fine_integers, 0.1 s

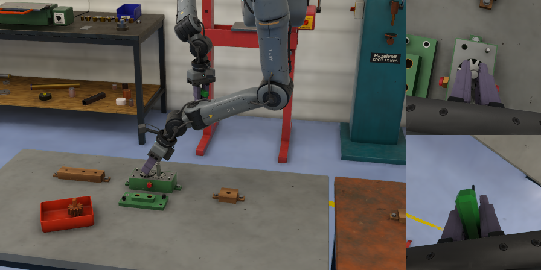R 225 -208 221, 0 0 -100, 85 52 0, 22. L 406 51 70, 52 -9 -85, -18 -98 0, 13. Base. Camera 165 1769 971, 3 -91 -41, -100 -3 0
22488,-20844,22136,15347,27410,16,2164,40624,5051,7005,29639,-2652,8501,1319,0,0,0

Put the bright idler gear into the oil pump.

22508,-20840,22177,15347,27409,19,44,40626,5049,6706,29659,-2676,8484,18,-1,11,-2
